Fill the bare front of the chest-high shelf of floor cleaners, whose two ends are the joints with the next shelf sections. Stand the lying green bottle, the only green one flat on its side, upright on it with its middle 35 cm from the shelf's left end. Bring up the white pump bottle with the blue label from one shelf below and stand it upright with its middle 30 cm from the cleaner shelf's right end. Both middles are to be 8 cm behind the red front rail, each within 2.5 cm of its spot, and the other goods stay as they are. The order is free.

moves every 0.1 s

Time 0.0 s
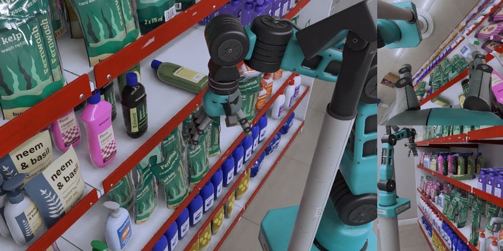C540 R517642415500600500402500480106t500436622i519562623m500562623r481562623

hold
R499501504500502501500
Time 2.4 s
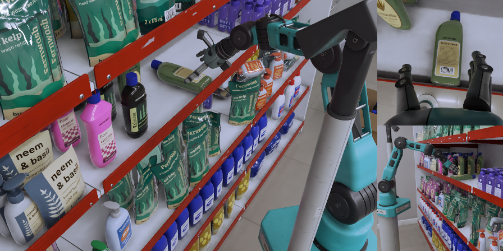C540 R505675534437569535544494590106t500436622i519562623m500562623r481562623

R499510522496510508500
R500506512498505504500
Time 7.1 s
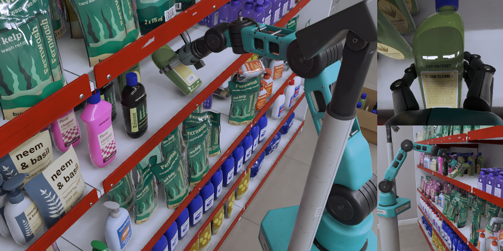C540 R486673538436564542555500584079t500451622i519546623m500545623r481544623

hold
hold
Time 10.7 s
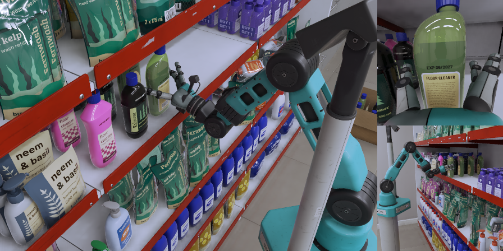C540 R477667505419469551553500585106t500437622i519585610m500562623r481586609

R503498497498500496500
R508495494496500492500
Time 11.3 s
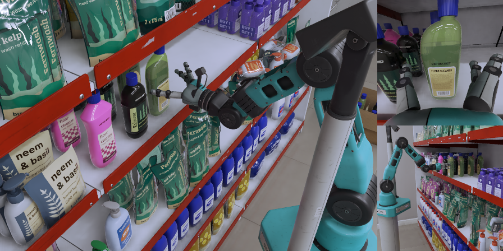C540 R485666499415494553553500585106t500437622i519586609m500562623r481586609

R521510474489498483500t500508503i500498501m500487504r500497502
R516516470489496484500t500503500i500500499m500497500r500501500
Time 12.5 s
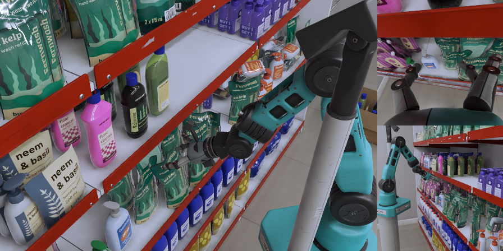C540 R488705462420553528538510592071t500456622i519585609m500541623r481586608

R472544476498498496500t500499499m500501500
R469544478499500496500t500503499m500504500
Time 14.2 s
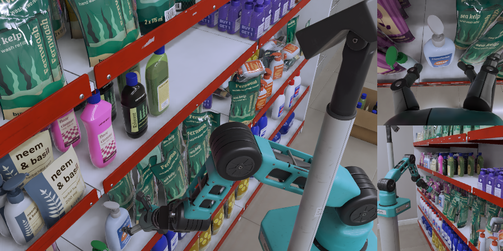C540 R457752443434561544555500584066t500459621i519584611m500539623r481585610

R477504510505509506500m500499500
R475505511505510506500t500501500m500496500
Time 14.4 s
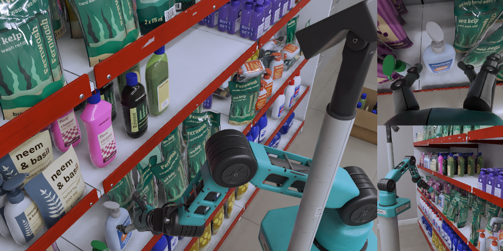C540 R452753445434557550560500580066t500459621i519584611m500539623r481585610

R477505512505510506500t500508500i500501499m500486499r500499500
R482506512504508505500t500502500i500502498m500498500r500502498
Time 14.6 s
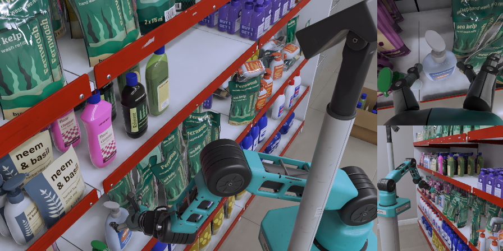C540 R447754448436552556566500575061t500460621i519584611m500535623r481584610

R486505511503505503500t500504500m500497500r500502498
R491503509501502502500t500505500i500503497m500498500
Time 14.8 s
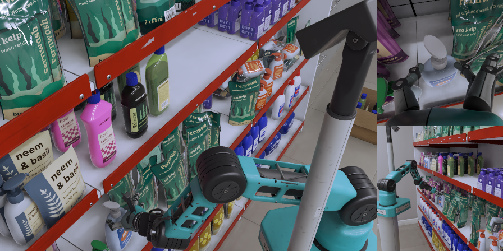C540 R444755450437550560569500573056t500462621i519583611m500533623r481583611

R494502505501501501500t500508500m500495500
R498501502t500504500m500495500
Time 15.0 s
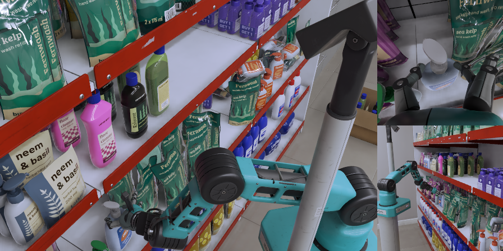C540 R443756451437549561569500572051t500465622i519583611m500531623r481583611

Rt500505500m500496500
Rt500505500
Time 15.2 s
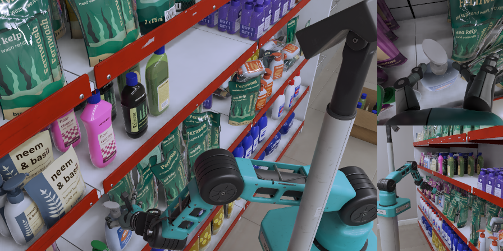C540 R443756451437549561569499572046t500467622i519583611m500528623r481583611

Rt500504500i500503497m500495499
Rt500501500m500499500
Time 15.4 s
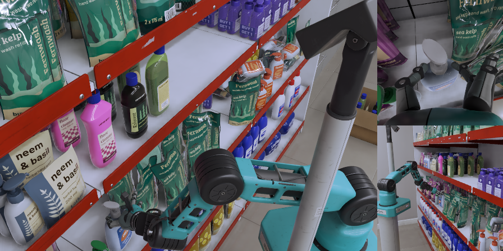C540 R443756451437549561569499572042t500470622i519583611m500527623r481583611

Rt500503500m500496500
Rt500506500m500494500
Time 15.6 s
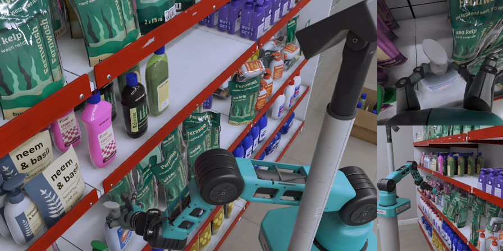C540 R443756451437549561569499572040t500470622i519583612m500525623r481583611

Rt500509500m500491500
Rt500511500m500490500
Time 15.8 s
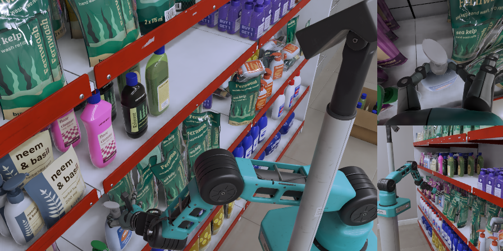C540 R443756451437549561569500572029t500475622i519583612m500520623r481583611

Rt500511500m500496500
Rt500502499
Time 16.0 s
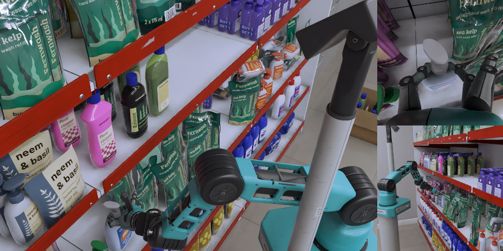C540 R443756451437549561569500572027t500478623i519583612m500519624r481584611

Rt500512495i500502498m500481492r500501499
Rt500522490i500499500m500465481r500499501
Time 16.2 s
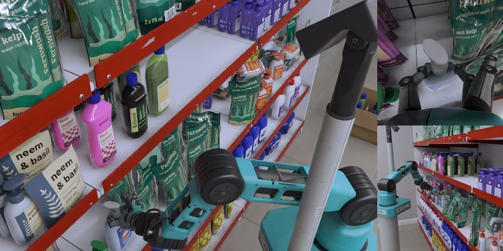C540 R443756451437549561569500572025t500478622i519582612m500518623r481583611

Rt500529486i500497502m500460474r500496503
R500499500i500496503r500495504
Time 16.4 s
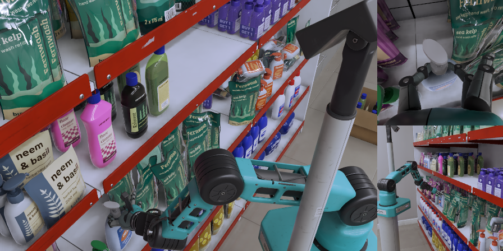C540 R443756451437549561569500572024t500478621i519578615m500517622r481581613

R500496500t500529486i500497502r500494504
R501491499r500494504
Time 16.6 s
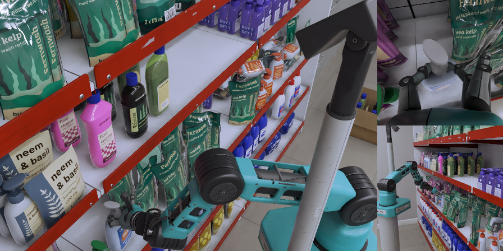C540 R443755451437549561569499572024t500478621i519575618m500517622r481577616

R501483498500500501500i500499500m500461474
R502478497r500495503
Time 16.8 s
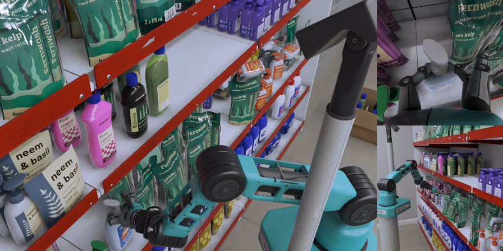C540 R443753451437549561569500572024t500478621i519573619m500517622r481575617

R502479497r500495503
R502485498
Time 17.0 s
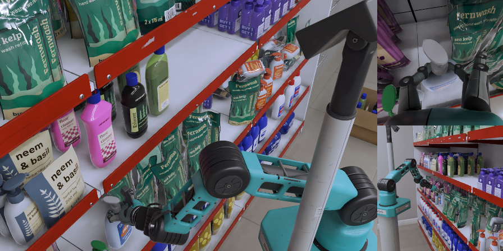C540 R444749450437548561569500572024t500478621i519571620m500517622r481573619

R501492499r500496502
hold
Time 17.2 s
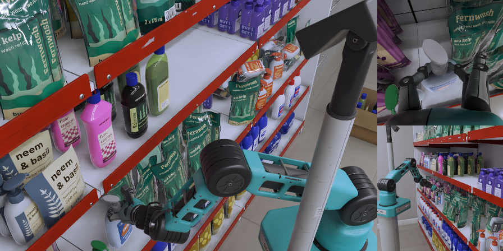C540 R444747450437548561569500572024t500478621i519570620m500517622r481570620

hold
Rr500498501
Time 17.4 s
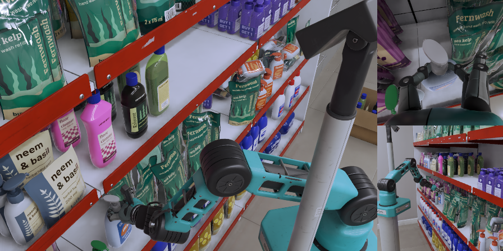C540 R444747450437548561569500572024t500478621i519570620m500517622r481569621

R501498500500499500500
R505496498500497500500
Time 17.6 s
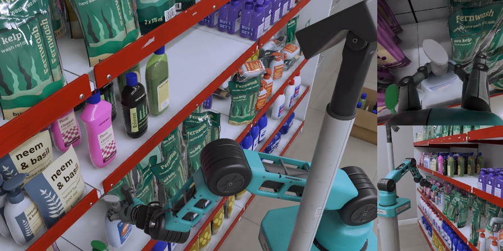C540 R444747450437549560569500572024t500478621i519570620m500517622r481568621

R512491497500495500500
R523484494500492500500
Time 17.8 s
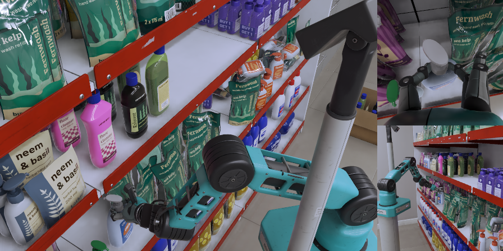C540 R446745450435548558567500575024t500478621i519570620m500517622r481568621

R533476493499489500500
R541470496498488500500
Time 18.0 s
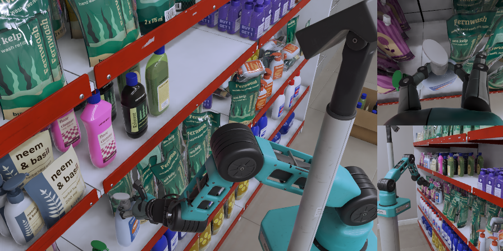C540 R452741448430549553561500580024t500478621i519570620m500517622r481568621

R544466502498490500500
R543464508498492499500
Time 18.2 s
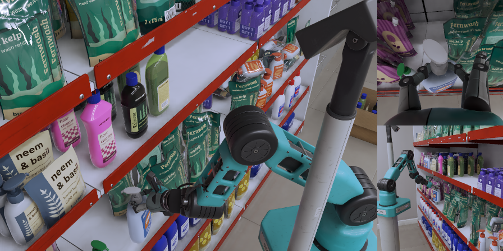C540 R461734448426549547554501584024t500479621i519570620m500517622r481568621

R542463512499494499500
R542462515499496499500
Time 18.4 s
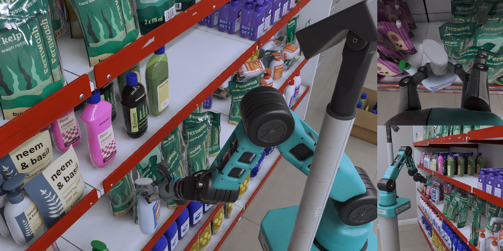C540 R472725451424550542549502587024t500479621i519570620m500517622r481568621

R541462516500497500500
R539462517
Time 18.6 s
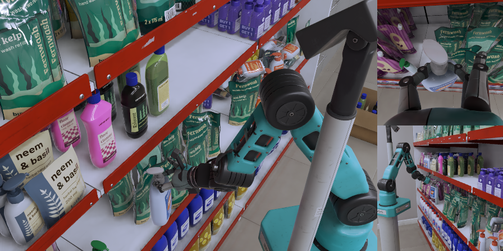C540 R481717454424550541548502588024t500479621i519570620m500517622r481568621

R538462517
R537461519499501500500
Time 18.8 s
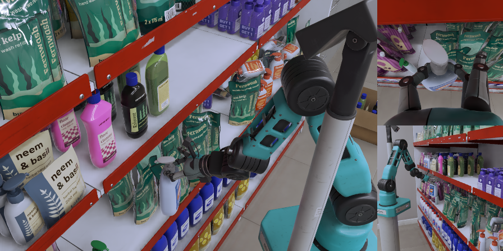C540 R489710458424550541548502588024t500479621i519570620m500517622r481568621

R535461522500502501500
R532462526501503501500
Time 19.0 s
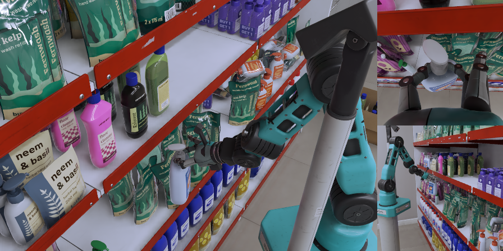C540 R496702463424549542549502587024t500479621i519570620m500517622r481568621

R530462528501504501500
R528461531501505501500
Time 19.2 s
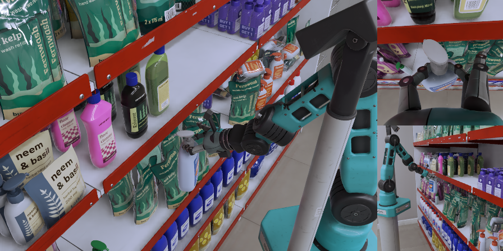C540 R502694469425549545552502586024t500479621i519570620m500517622r481568621

R526460532501506502500
R524460533502506501500
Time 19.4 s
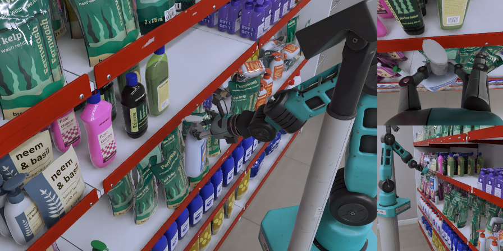C540 R507686476426547548555502583024t500479621i519570620m500517622r481568621

R523460533502506501500
R523460533501506500500
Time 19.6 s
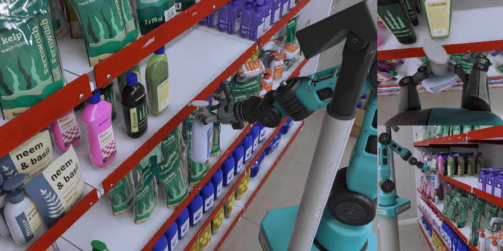C540 R512678483428546552559501581024t500479621i519570620m500517622r481568621

R522459532501506500500
R521457532501506501500
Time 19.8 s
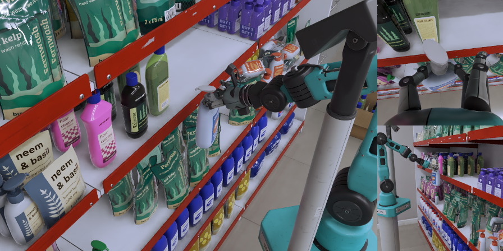C540 R516672488430546554561500579024t500479621i519570620m500517622r481568621

R520457532501506501500
R517458534502506503500
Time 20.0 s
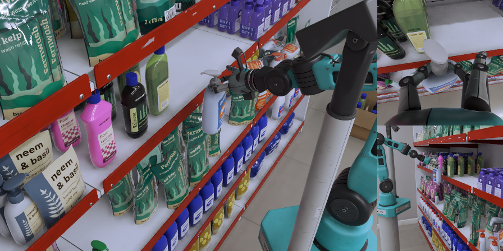C540 R521661496432545558565500576024t500479621i519570620m500517622r481568621

R514460536503505505500
R510464540504505507500
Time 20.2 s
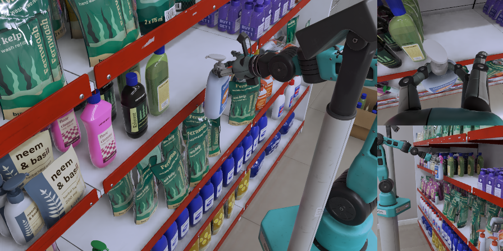C540 R523655502433542561567501574024t500479621i519570620m500517622r481568621

R506468544505506509500
R502476548505506510500
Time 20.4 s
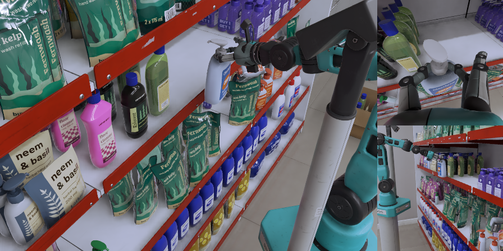C540 R524647513433535566571503570024t500479621i519570620m500517622r481568621

R500484551505506510500
R497495553504505508500
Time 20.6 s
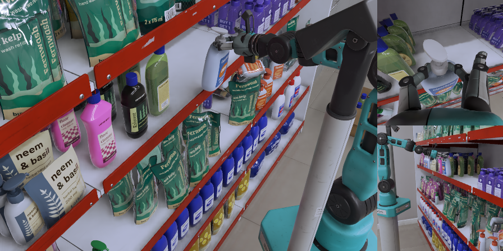C540 R524644524434528569573506568024t500479621i519570620m500517622r481568621

R493504553503505505500
R488512551500505501500
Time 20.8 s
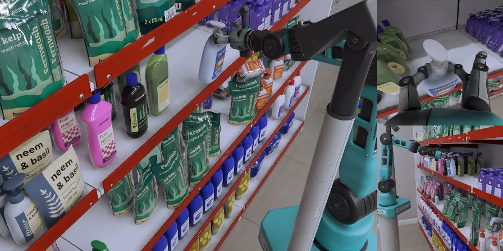C540 R522646535435526572575507565024t500479621i519570620m500517622r481568621

R484516548498504497500
R480516544495503492500
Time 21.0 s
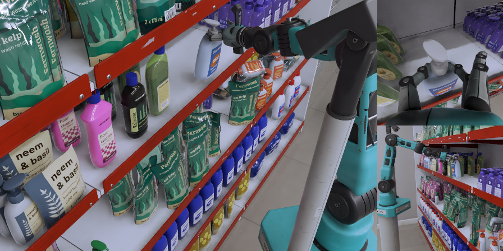C540 R519649545438530573577505563024t500479621i519570620m500517622r481568621

R479513538493502489500
R480508527492501489500
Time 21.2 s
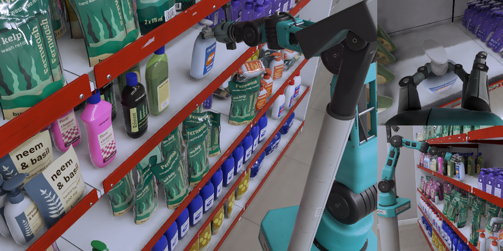C540 R514652553442539572578502562024t500479621i519571620m500517622r481568621

R485506519492501490500
R492506509495501494500
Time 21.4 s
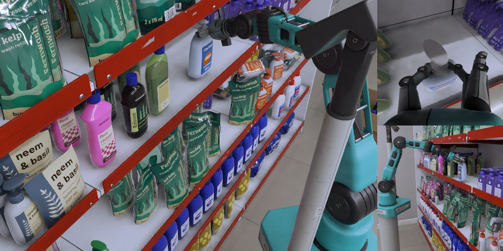C540 R511654556445547569579500562024t500479621i519571620m500517622r481568621

R496508504498500497500
R500506500
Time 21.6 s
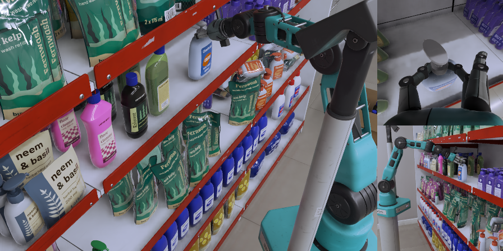C540 R511656557446548569579500562024t500479621i519571620m500517622r481568621

R500504500
R501501499
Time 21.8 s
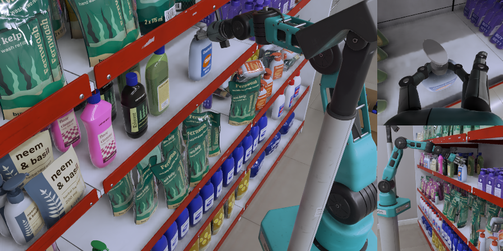C540 R511656557446548569579500562024t500479621i519571620m500517622r481568621

hold
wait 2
R500501501t500515495i500502499m500477490
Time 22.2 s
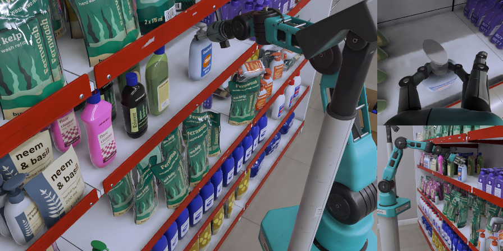C540 R511656557446548569579500562024t500479621i519571620m500517622r481568621

Rt500501500i500501500m500499500
Rt500499500m500501500
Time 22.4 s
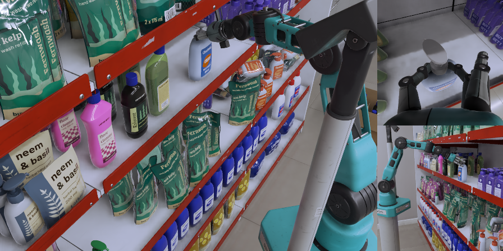C540 R511656557446548569579500562025t500478621i519571620m500517623r481568621

hold
Rt500500499
Rt500500499m500501500r500501499
Rt500496500i500503498m500507500r500504498
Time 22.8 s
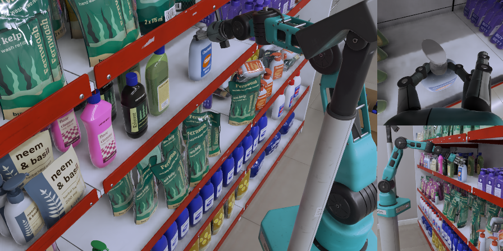C540 R511656557446548569579500562029t500475621i519571620m500519623r481567621

Rt500492500i500509494m500511500r500511493
R500500500t500490500i500511492r500513492
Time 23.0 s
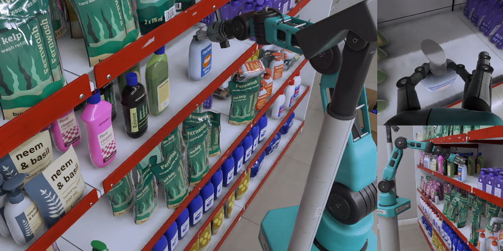C540 R511656557446548569579500562036t500473621i519574618m500524623r481571619

Rt500493500i500510492m500506500r500511493
Rt500498500i500507494r500509493
